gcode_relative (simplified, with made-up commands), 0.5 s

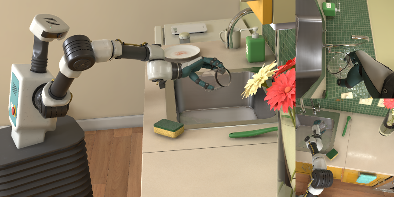R 640 -473 1056, 58 -66 -47, 81 41 42, 67, tips 15 8 124, 21 90 125, 4 90 125, -13 87 122, -26 83 111. Camera -239 -1871 1769, 36 83 -42, 90 -43 -10

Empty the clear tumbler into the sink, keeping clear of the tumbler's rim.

G91 G1 X0.0 Y0.0 Z0.0 A0.0 B0.0 C0.0 S52.1
